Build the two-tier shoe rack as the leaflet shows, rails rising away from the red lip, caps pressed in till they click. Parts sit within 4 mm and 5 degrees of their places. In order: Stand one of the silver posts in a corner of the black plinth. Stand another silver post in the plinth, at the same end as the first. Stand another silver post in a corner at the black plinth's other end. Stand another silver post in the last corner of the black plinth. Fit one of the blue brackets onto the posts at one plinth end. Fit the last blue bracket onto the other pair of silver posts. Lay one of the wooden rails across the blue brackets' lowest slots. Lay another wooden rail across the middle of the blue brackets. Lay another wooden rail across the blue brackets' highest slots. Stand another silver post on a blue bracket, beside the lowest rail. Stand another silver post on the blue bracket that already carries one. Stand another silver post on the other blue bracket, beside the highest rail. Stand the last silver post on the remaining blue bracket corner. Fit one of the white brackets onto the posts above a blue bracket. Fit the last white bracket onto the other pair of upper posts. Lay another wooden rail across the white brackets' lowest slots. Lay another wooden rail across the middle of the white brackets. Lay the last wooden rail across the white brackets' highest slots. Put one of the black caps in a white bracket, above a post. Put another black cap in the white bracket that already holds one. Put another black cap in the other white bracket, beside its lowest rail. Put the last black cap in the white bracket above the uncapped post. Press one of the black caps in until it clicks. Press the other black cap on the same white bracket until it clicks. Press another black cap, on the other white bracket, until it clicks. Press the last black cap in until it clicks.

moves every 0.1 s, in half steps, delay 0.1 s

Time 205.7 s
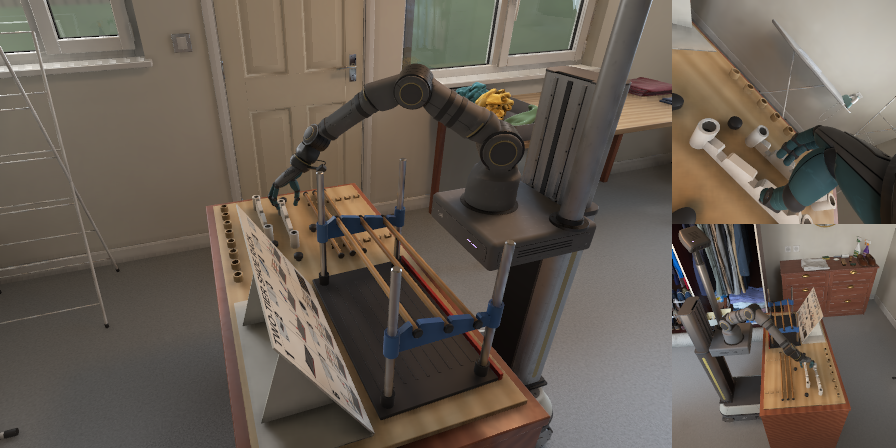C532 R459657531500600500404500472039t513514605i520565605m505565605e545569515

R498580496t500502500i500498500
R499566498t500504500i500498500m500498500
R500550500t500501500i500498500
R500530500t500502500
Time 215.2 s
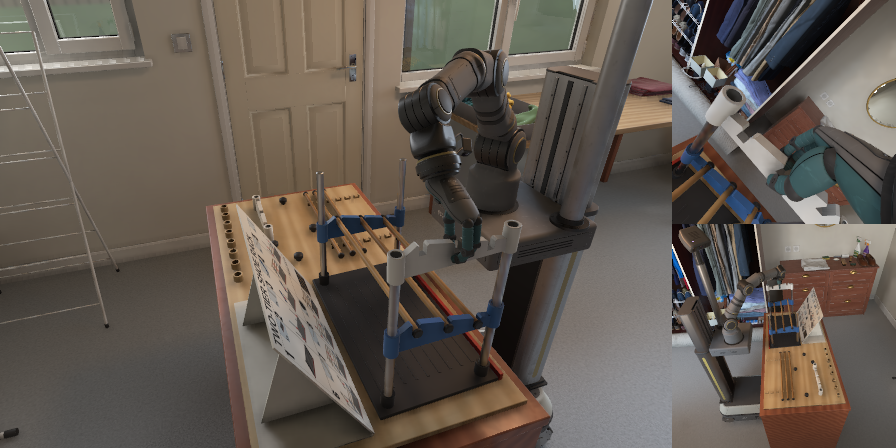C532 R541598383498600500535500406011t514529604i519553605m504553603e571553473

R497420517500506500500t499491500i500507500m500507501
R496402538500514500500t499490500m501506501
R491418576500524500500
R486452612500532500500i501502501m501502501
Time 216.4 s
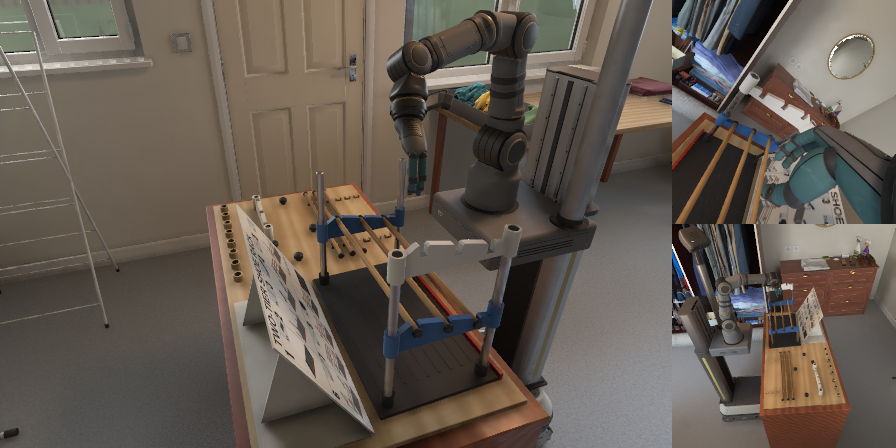C532 R530592428499600499492499400031t513518605i520561606m505561605e592538499

R435562626502538499500
R431562623500538500500
R427564619500540500500
R421566615500540500500
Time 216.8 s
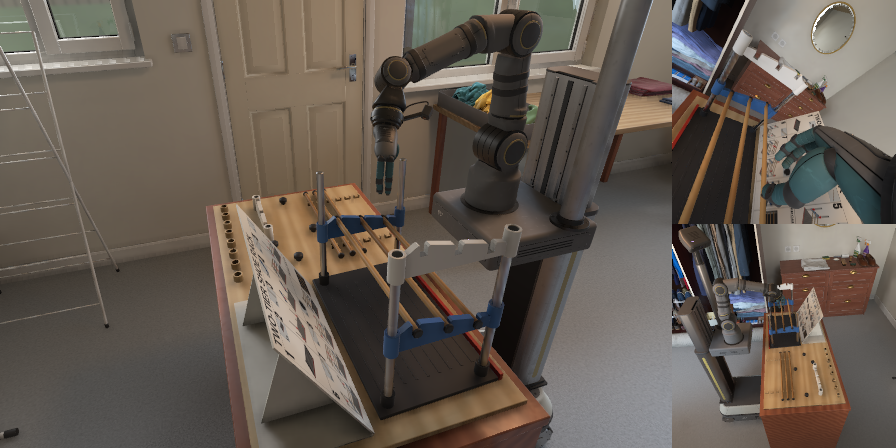C532 R520601447499600500471499404031t513518605i520561606m505561605e596538503

R417568612502540499500
R414570610502538499500
R412572606502538499500
R410572602500538500500
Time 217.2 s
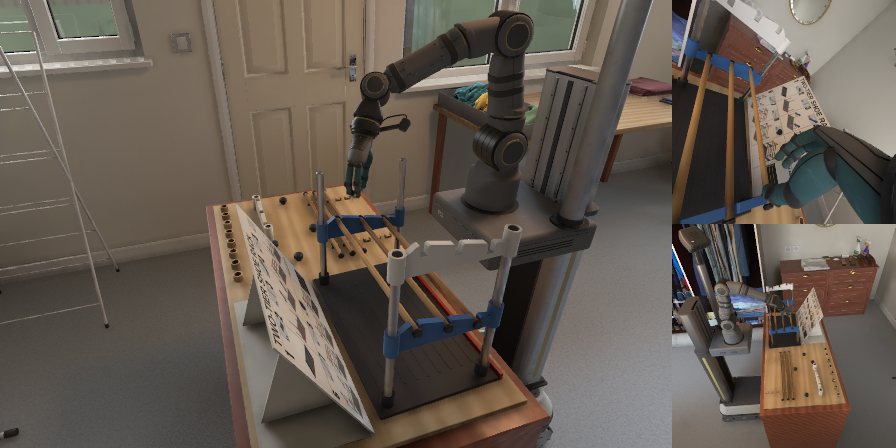C532 R507612465500600500452500413031t513518605i520561606m505561605e591538503

R406572598501538502500
R402572595501538502500
R399574590501538502500e411534491
R396576587500540500500
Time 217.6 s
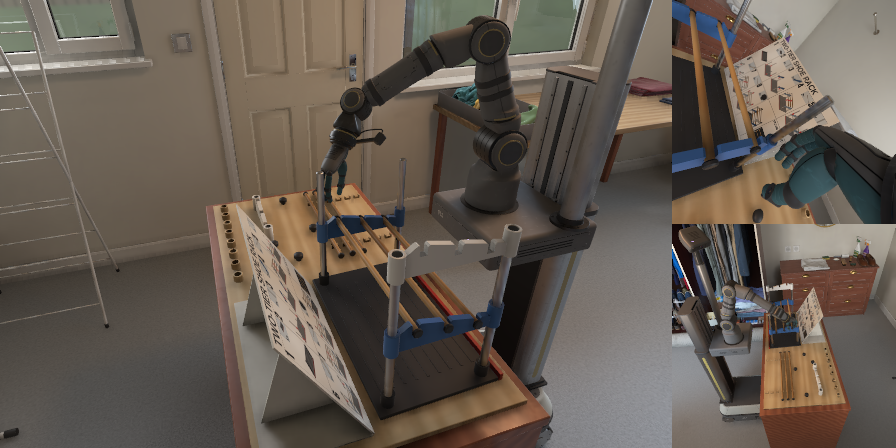C532 R493624480500600500435500424031t513518605i520561606m505561605e579541502

R393576582500540500500
R391576578500540500500
R389576573501538502500
R386578567501538502500
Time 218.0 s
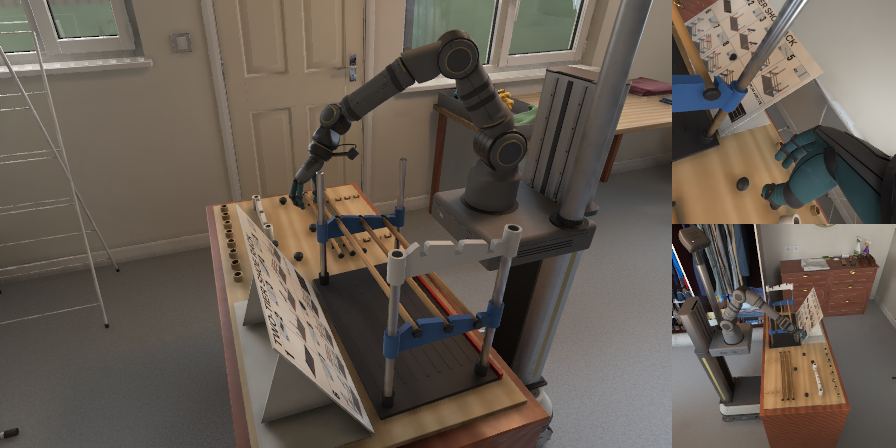C532 R476636493500600500420500440031t513518605i520561606m505561605e564548501

R383578562501538502500
R384580555500538500500
R393578546498536501500
R408572534499532503500
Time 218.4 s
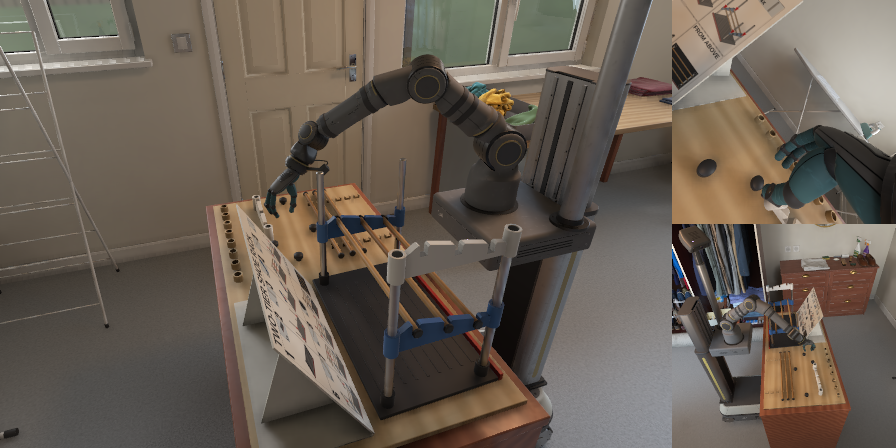C532 R458648504501600501409501458031t513518605i520561606m505561605e549561502

R438550519499522503500
R467528510
R487508502
hold
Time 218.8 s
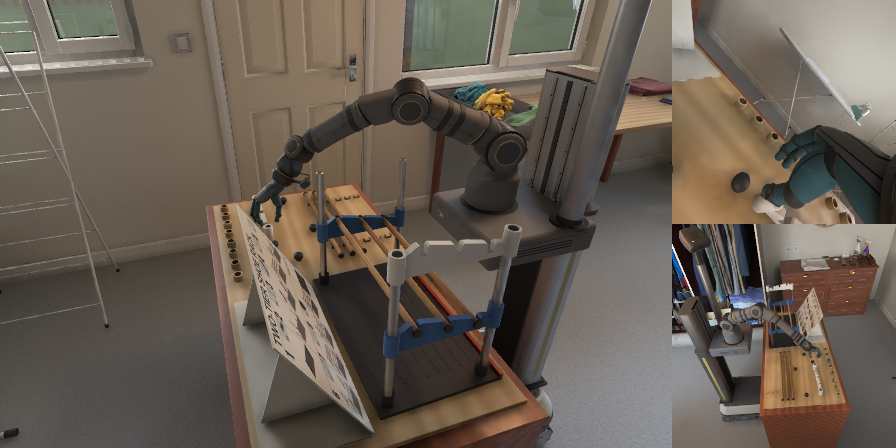C532 R449656507500600500405500469031t513518605i520561606m505561605e541574502

hold
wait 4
R501500497
hold
hold
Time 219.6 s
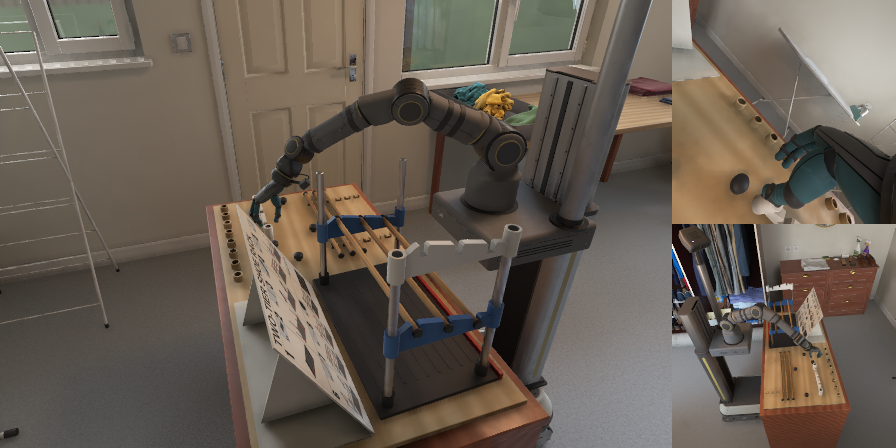C532 R449656507500600500405500469031t513518605i520561606m505561605e541574502

hold
hold
B500496500
B500484500
B500468500
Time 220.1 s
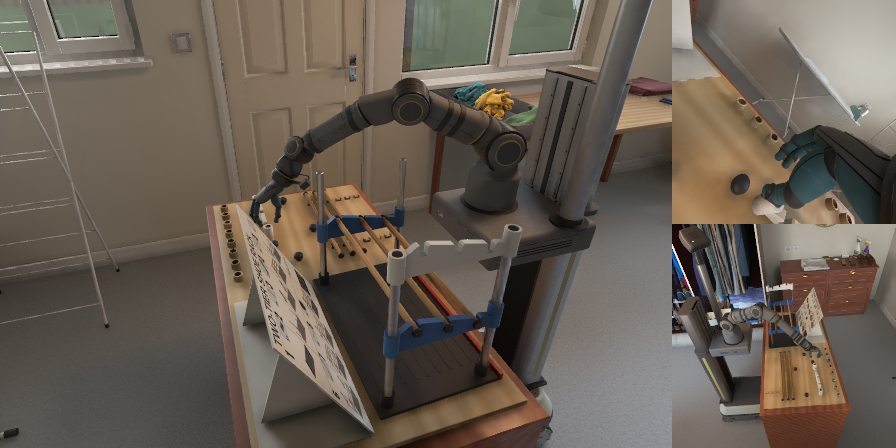C532 R448656507500600500405500469031t513518605i520561606m505561605e541574502

R497500508 B500453501
B500444501
B500442501
B500447500
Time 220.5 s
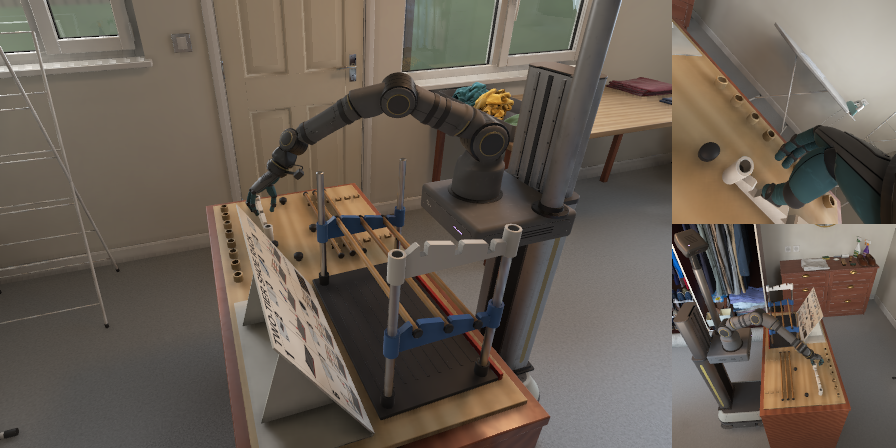C532 R443656526500600500405500469031t513518605i520561606m505561605e536574518

B500459501
B500475500
hold
hold
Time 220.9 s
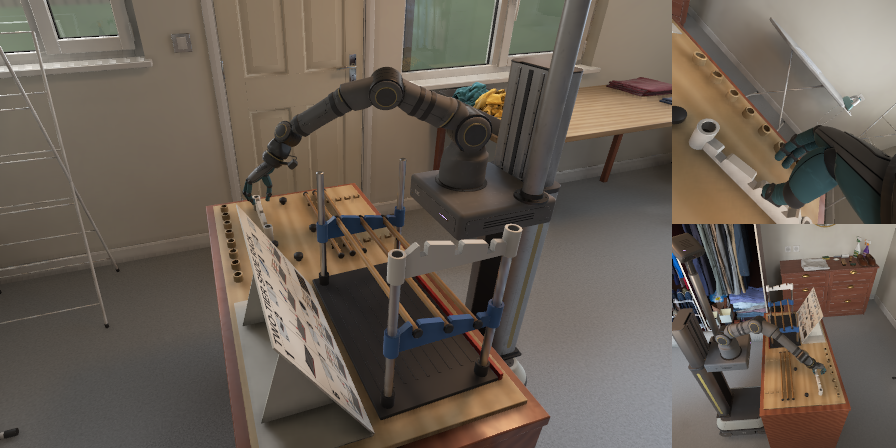C532 R438656540500600500405500469031t513518605i520561606m505561605e531574534

hold
hold
hold
hold
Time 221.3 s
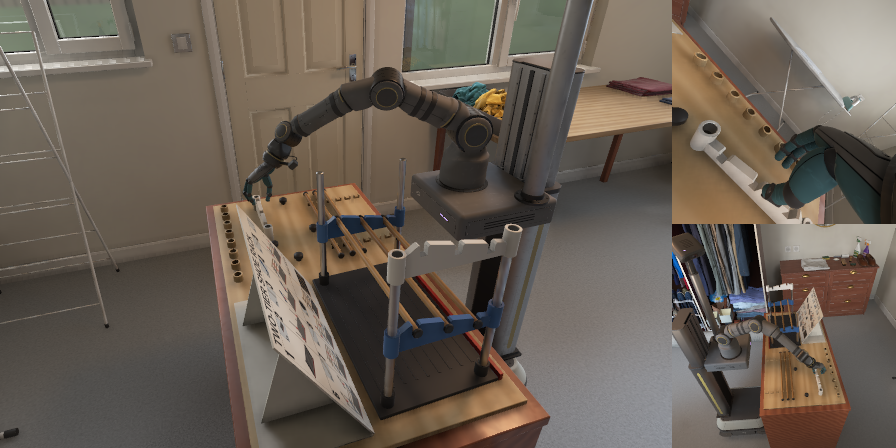C532 R438656539500600500405500469031t513518605i520561606m505561605e531574534

hold
R499528503t500502500i500498500m500498500
R496556506
R497578508
R498580505
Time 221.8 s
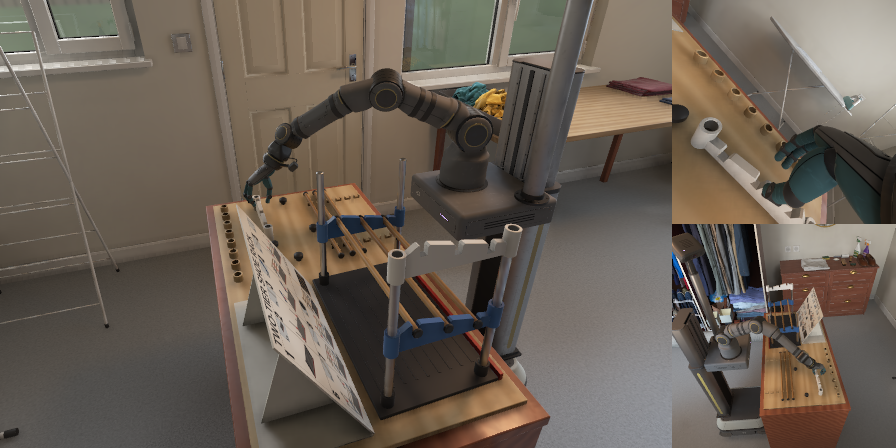C532 R438659539500600500405500469028t513519605i520560606m505560605e530576535

R499566503
R500550500
R500528500
hold
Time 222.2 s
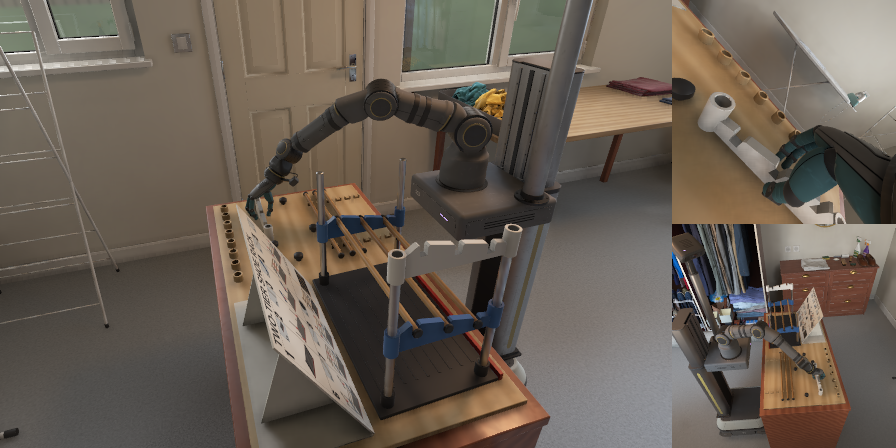C532 R438671540500600500405500469027t513520605i520559606m505559605e527583537

hold
hold
hold
Rt499505500i498497500m498497500
Rt500510498i499494499m498494498
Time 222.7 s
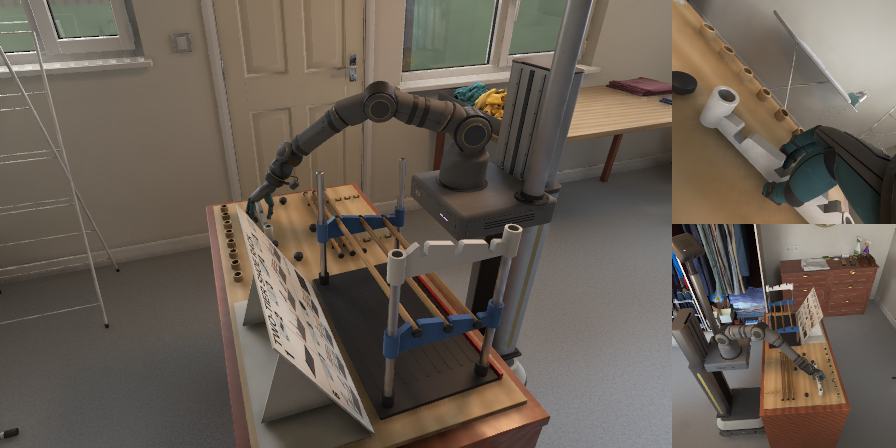C532 R438672540500600500405500469027t513520605i520559606m505559605e527584538

Rt501510498i499494499
Rt502510498i500494499m500494498
Rt502509498i499494499m500494498
Rt501509497i499494498m500495497
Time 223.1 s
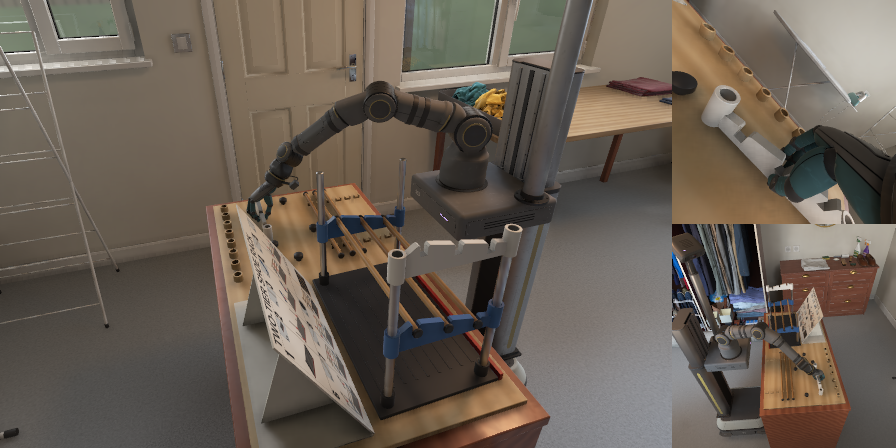C532 R438672540500600500405500469010t514530603i519552605m503552603e527584538

Rt501510496i499494498m500495497
Rm500495497
Rm501495497
Rt500510497
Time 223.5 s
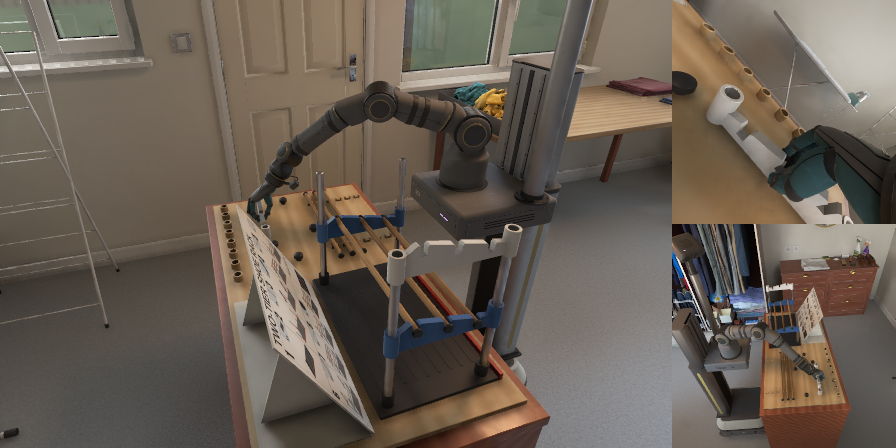C532 R438673540500600500405500469007t514531603i518552605m503551602e527584538

hold
Rm500495498
hold
hold
R500474500
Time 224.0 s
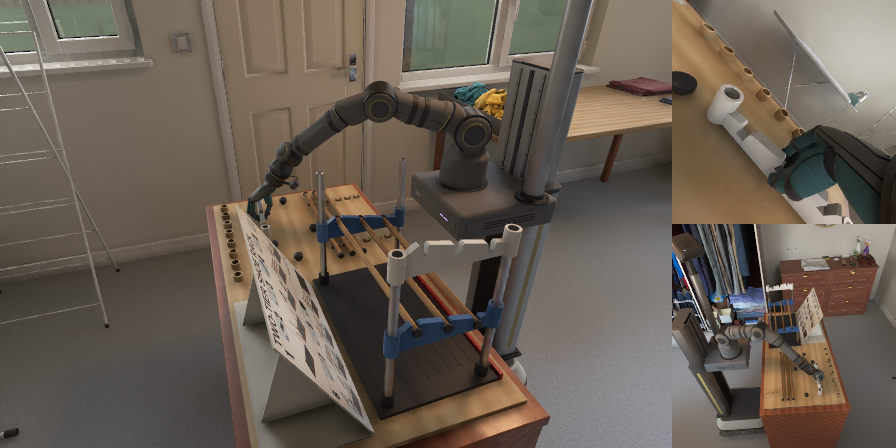C532 R438672540500600500405500469007t514531603i518551605m504551602e527584538

R501446497500498500500
R515412486500484500500
R532392471500470500500
R550384453500458500500
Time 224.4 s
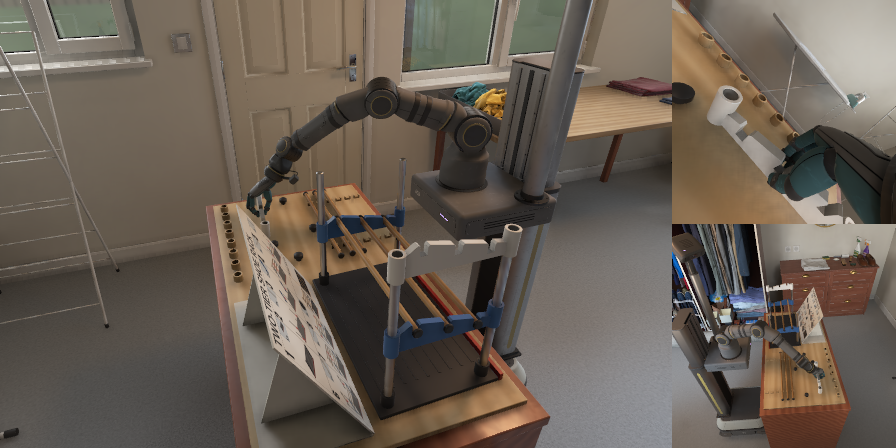C532 R438666540500600500406500467007t514531603i518551605m504551602e528580537

R558390445500456500500
R547420455500466500500
hold
R511482490499490498500
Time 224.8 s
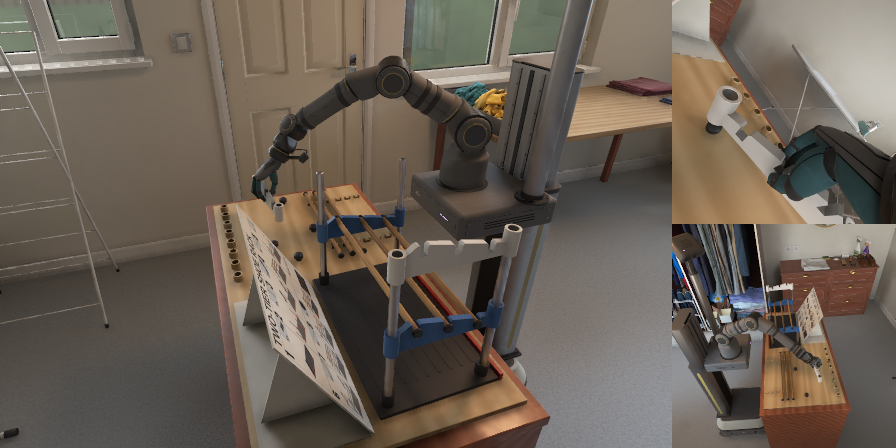C532 R446650532499600500415499448007t514531603i518551605m504551602e535566536

hold
R500498500
hold
R512484488500492500500e508488489
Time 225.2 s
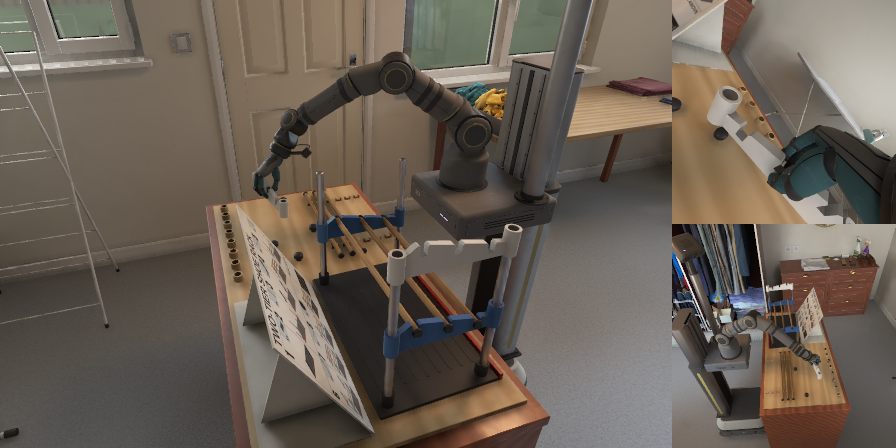C532 R447647531500600500417500444007t514531603i518551605m504551602e536565536

R535454467500478500500
R556424446500464500500
R570406434500456500500
R576400429500452500500
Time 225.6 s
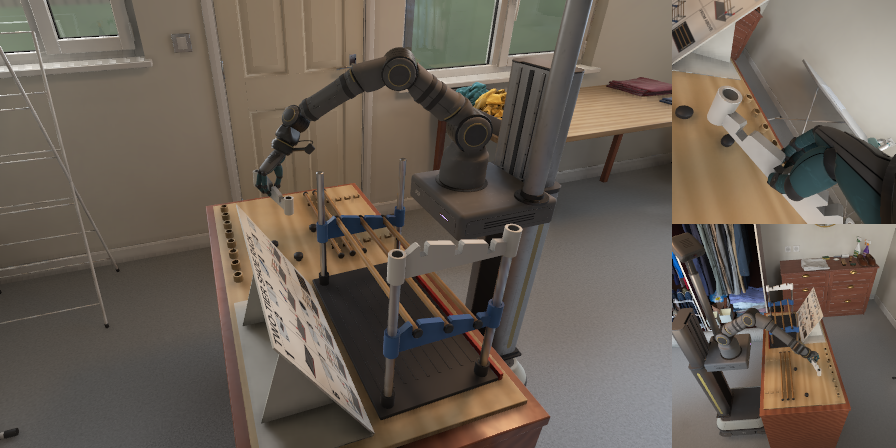C532 R451642527500600500422500437007t514531603i518551605m504551602e539561535

R579400425500450500500
R581402424499448498500
R580404423499448498500
R580406423501450497500
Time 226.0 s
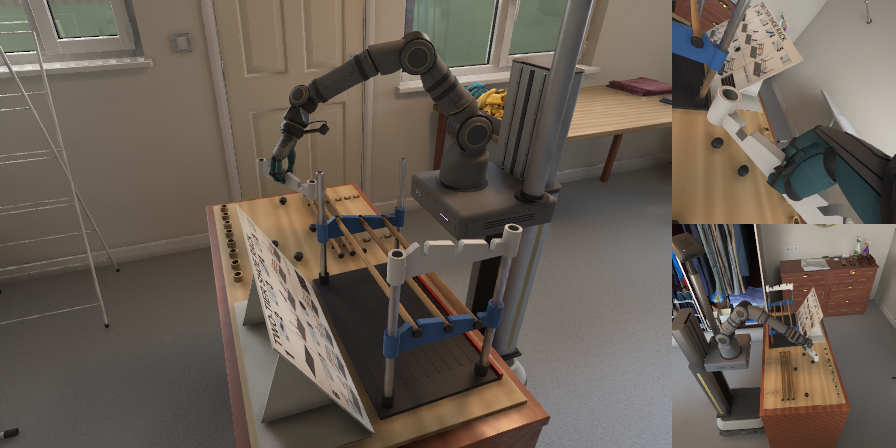C532 R463627516499600500441499419007t514531603i518551605m504551602e549552533

R582406422501450497500
R584406421500450500500
R585408420499450498500
R585410420500450500500
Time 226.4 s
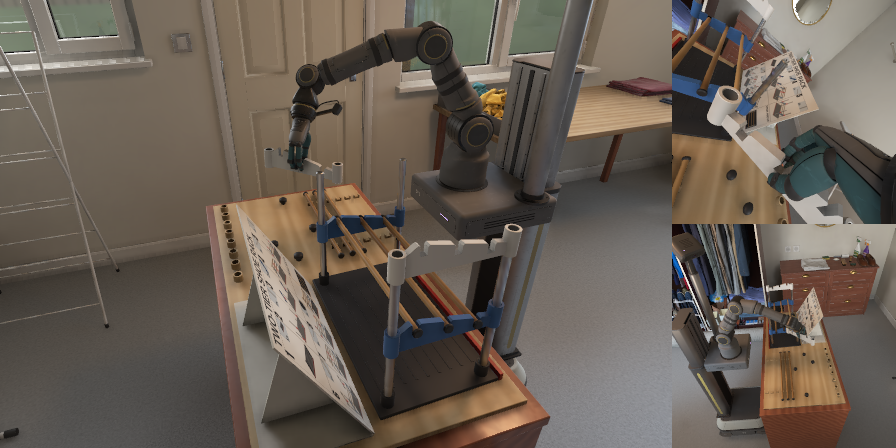C532 R476612503500600500465500406007t514531603i518551605m504551602e558546532

R585412420499450498500
R584414418500450500500
R586418417499450498500
R587422415500450500500
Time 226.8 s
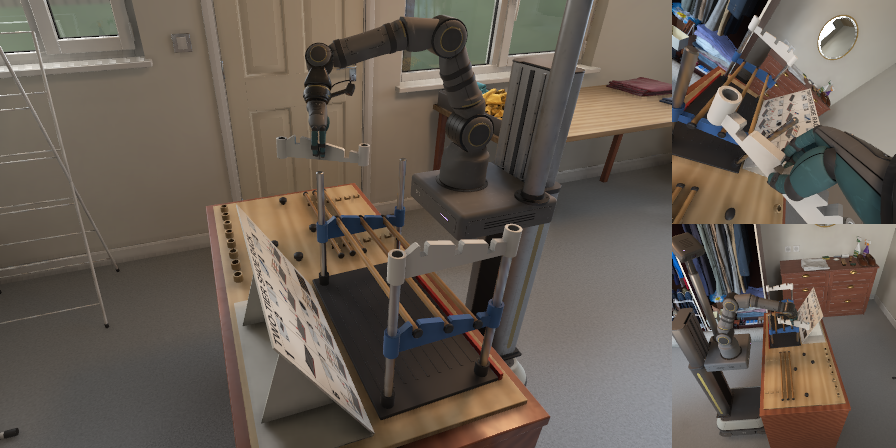C532 R489599490500600500492500400007t514531603i518551605m504551602e565543531

R590428415499450498500
R584444421499454498500
R571464431499462498500
R551488450500472500500
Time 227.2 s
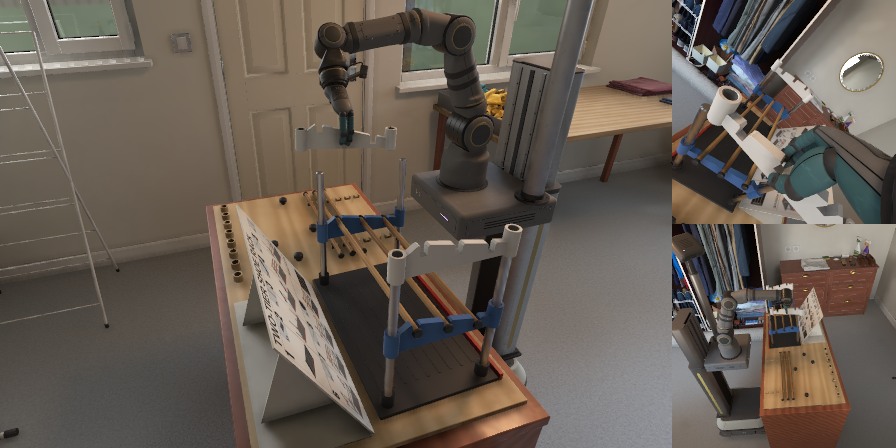C532 R503587477500600500519500402007t514531603i518551605m504551602e568542529

R531504469500480500500
R517512485
hold
hold
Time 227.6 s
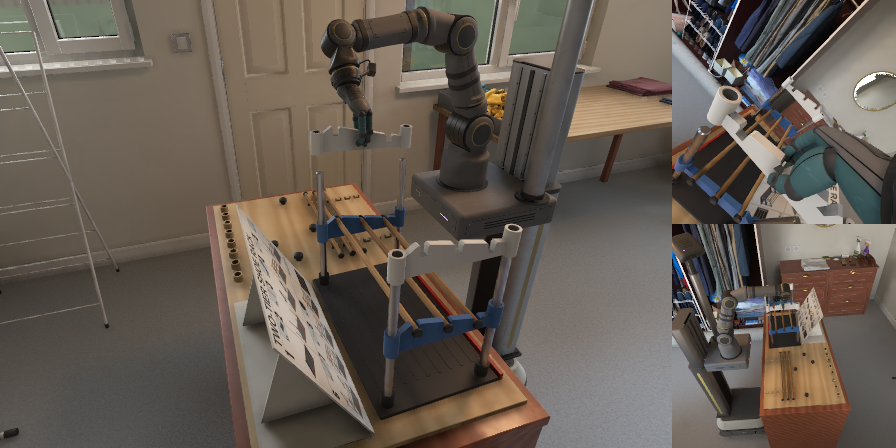C532 R510586470500600500532500405007t514531603i518551605m504551602e569542528

hold
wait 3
R497500504
hold
hold
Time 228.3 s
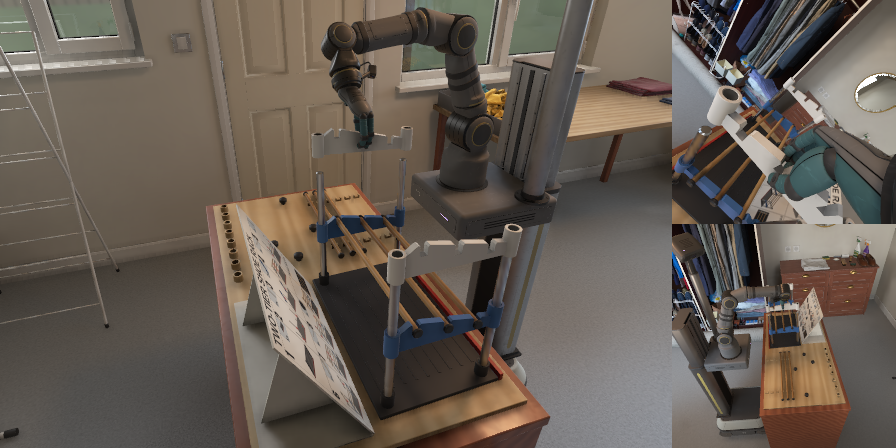C532 R510587470500600500532500405007t514531603i518551605m504551602e569542528

hold
hold
R497516499504492498500
R497536499507486496500
R496556497509486496500
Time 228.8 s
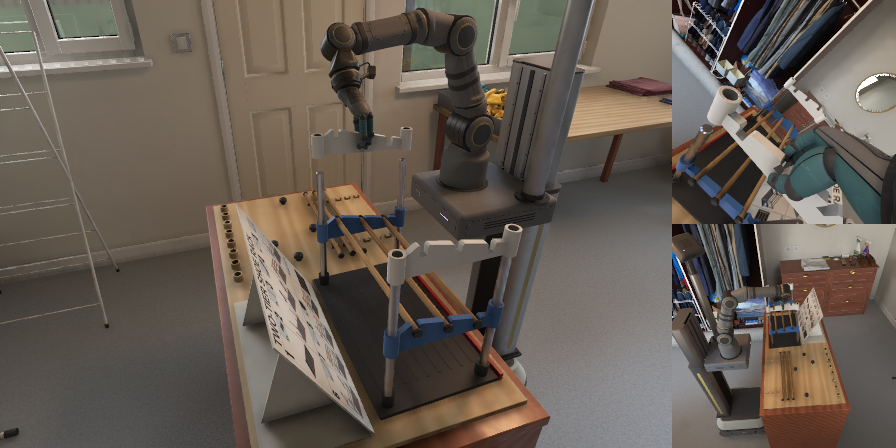C532 R510588470500600501534501406007t514531603i518551605m504551602e569542528

R497564499507490496500
R498558501504494498500
R499546503
R499526503
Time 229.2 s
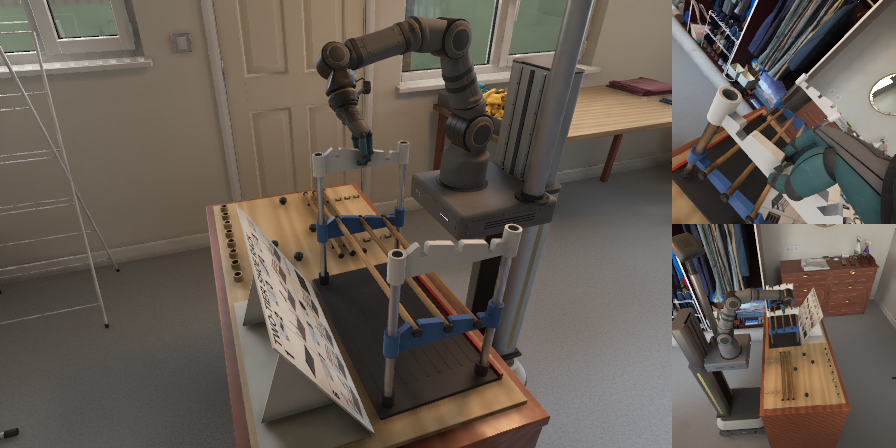C532 R510598470502600505539503408007t514531603i518551605m504550602e565543526

hold
hold
R500500500
hold
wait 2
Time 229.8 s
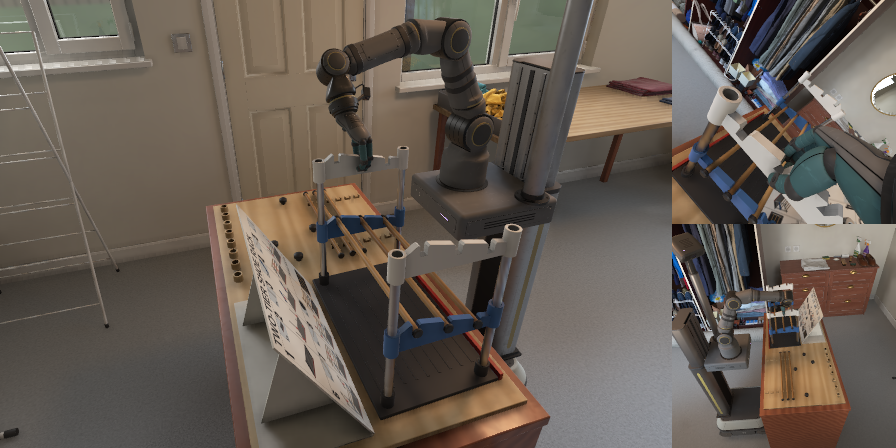C532 R510600470502600504539503408007t514531603i518551605m504550602e565543526

Rt500508498i500496499m500496499
R499496503t500503499i500499499m500499499
R499492503t500499500i500501500m500501500
R498486501t500499500i500501500m500501500
R498470501t500498500i500502500m500502500
R498450501t500498500i500503500m500502500
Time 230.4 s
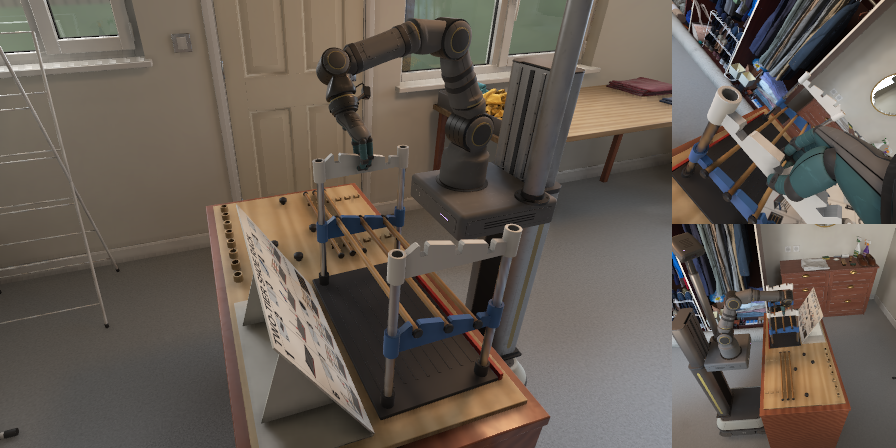C532 R510599470502600504539503408010t514529604i518553605m504552602e565543526

R500420504500506500500t500492500i500506500m500506501
R501400515498514501500t499491501i501506501m501507502
R503418543496528502500t499492501
R503456574496538502500t499495500i501503500
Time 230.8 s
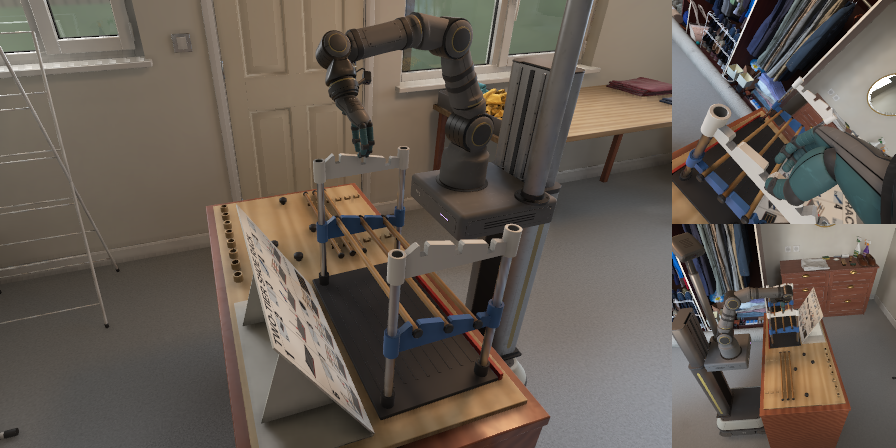C532 R510589470502600504537503407022t514523604i519558605m504557603e566543527

R502504595495546503500m501502501
R497538602495550503500
R491562598495550503500t500499500
R486574594495550503500
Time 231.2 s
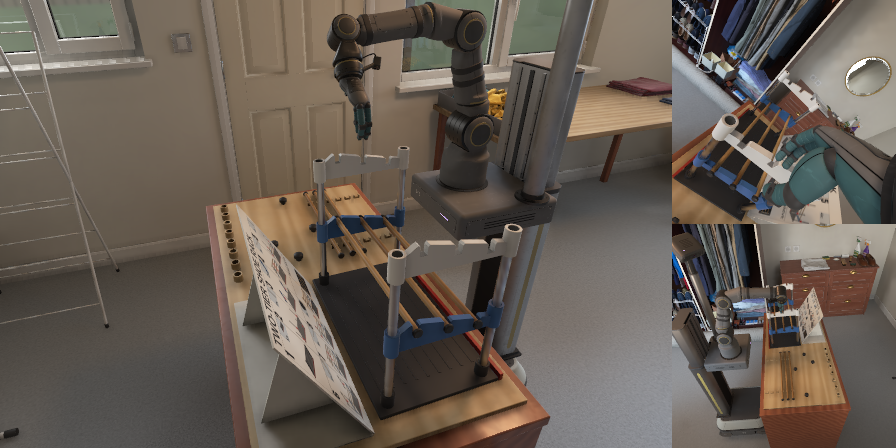C532 R510586482501600501516501401030t513518604i520561605m505561605e577539533

R482580589496550504500
R480582586496550504500
R476584583496550504500
R473586580496550504500
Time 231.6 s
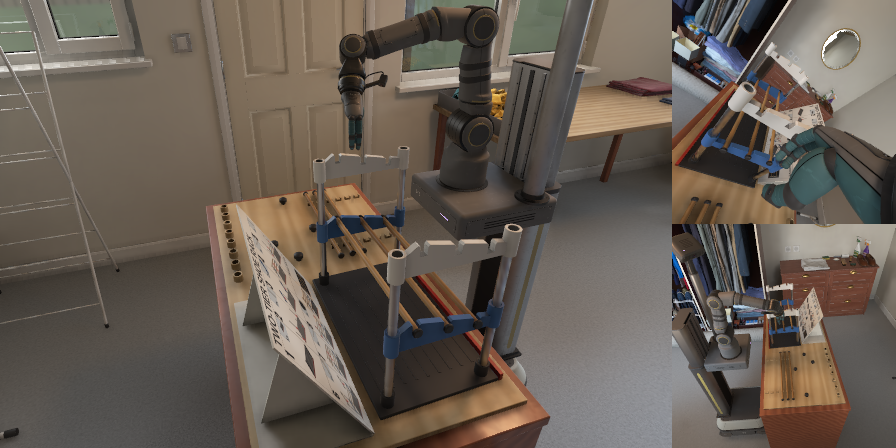C532 R508598497499600498488498401031t513518604i520561605m505561605e584538537

R468588576496550504500
R467590572497550504500
R464592571496550502500
R463592570495550503500
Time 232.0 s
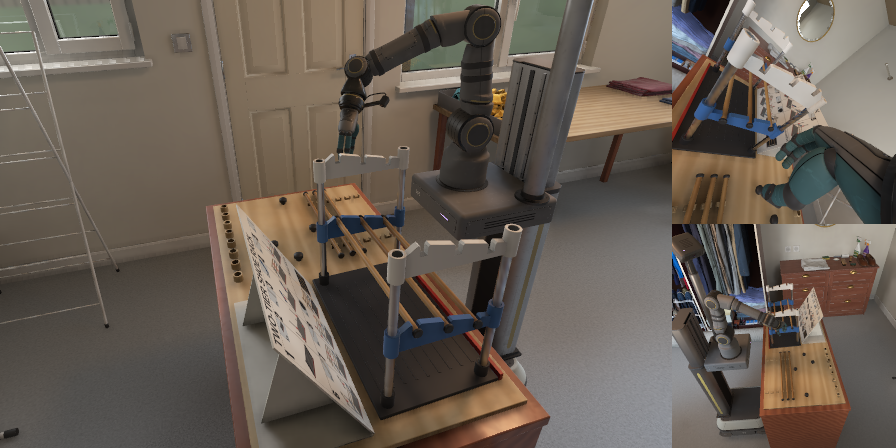C532 R504611509496600496462494408031t513518604i520561605m505561605e585538538

R459592567496550504500
R459592565496550504500
R457594562496550504500
R454594561496550504500
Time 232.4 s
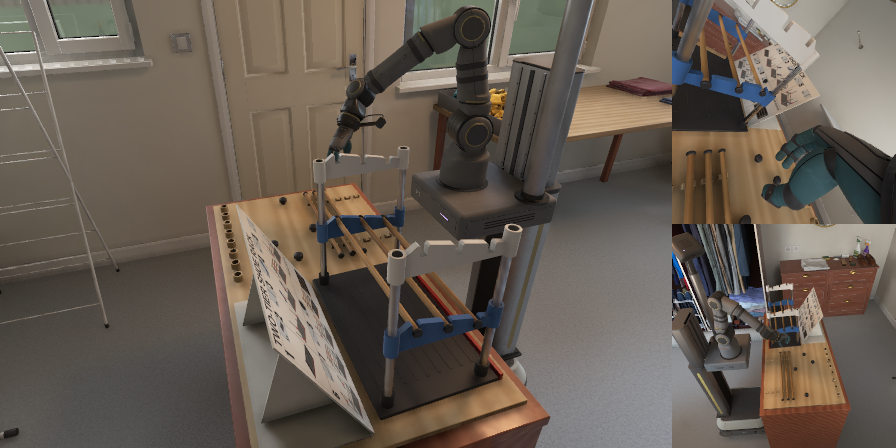C532 R497626519493600494439491422031t513518604i520561605m505561605e579538538

R452594557496552504500
R451596555496552504500
R449596550496552504500e413536492
R448596548496550504500
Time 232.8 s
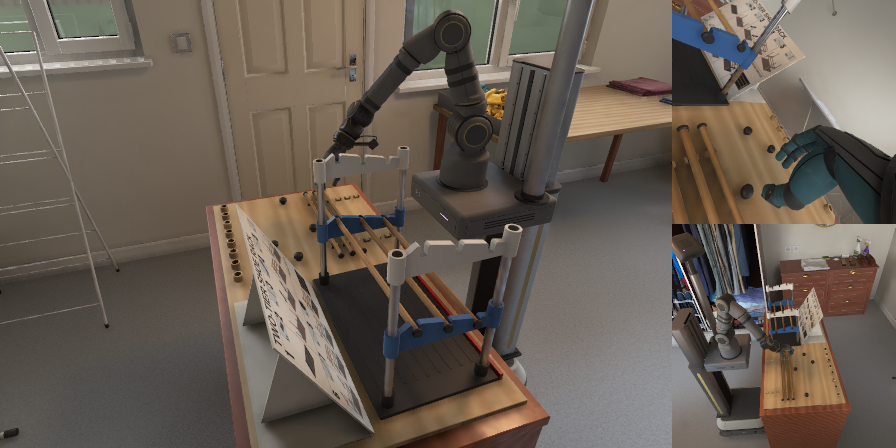C532 R490641528489599494420488442031t513518604i520561605m505561605e568541538

R451590540497546504500
R460580531497540504500
R471554519499528503500
hold
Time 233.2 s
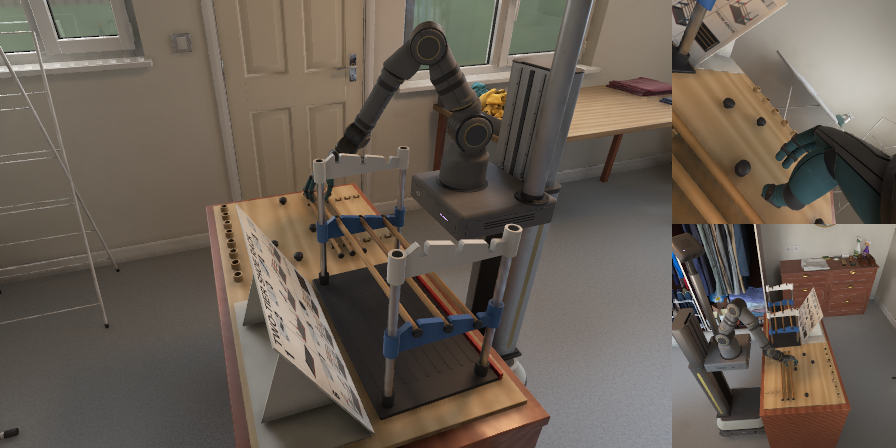C532 R483655535487599495408486464031t513518604i520561605m505561605e554548536

hold
hold
hold
hold
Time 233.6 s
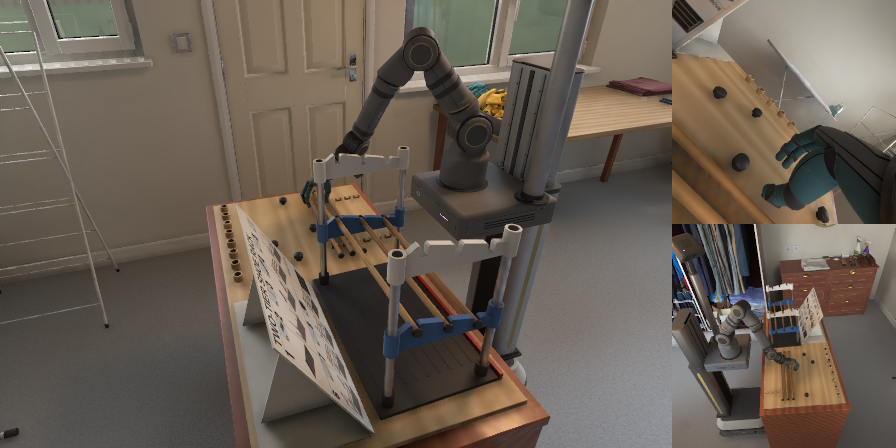C532 R481659536486599496406485471031t513518604i520561605m505561605e551551535

hold
hold
R499500498
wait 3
B499500500
R500498500 B490501500
R500498500 B475501500
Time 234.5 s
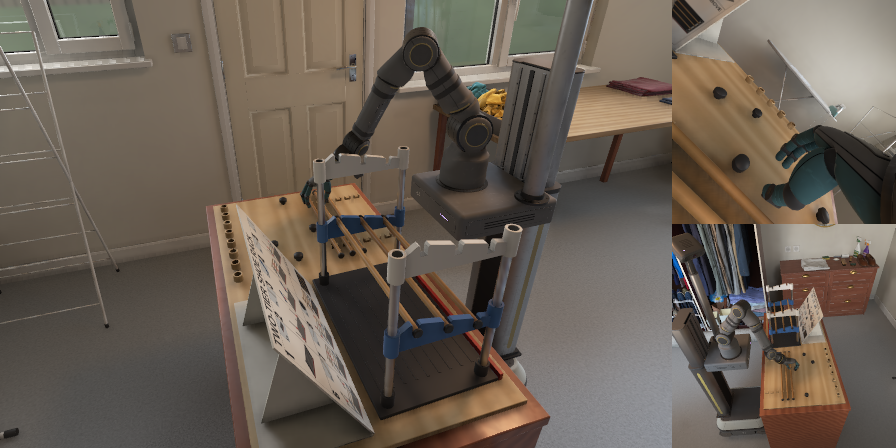C532 R481659536485599496406485471031t513518604i520561605m505561605e551551535

B460502500
B454502500
B459502500
B474501500
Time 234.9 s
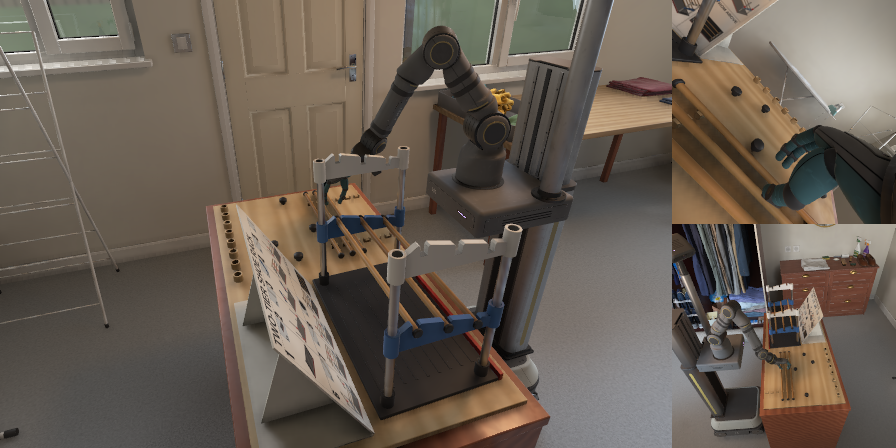C532 R496659540485599496406485471031t513518604i520561605m505561605e564550538

hold
R492504497500500500500
hold
hold
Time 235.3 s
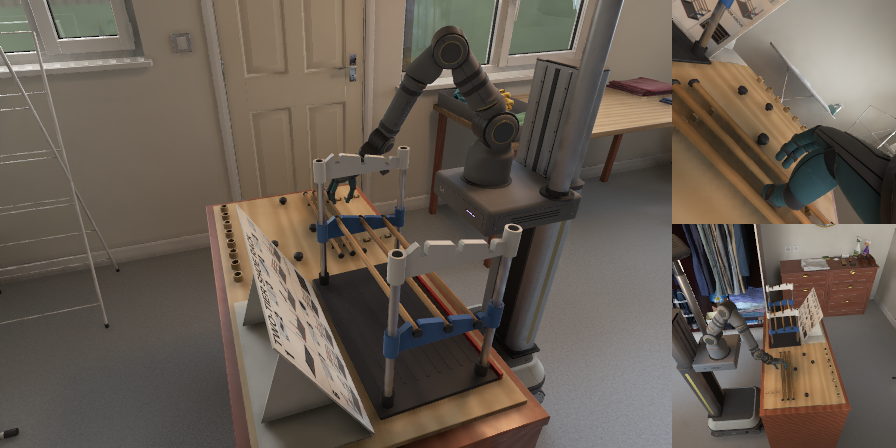C532 R500659541485599496406485471031t513518604i520561605m505561605e570551540

hold
hold
hold
R501528502t500505500i500496500m500495500
R504554503
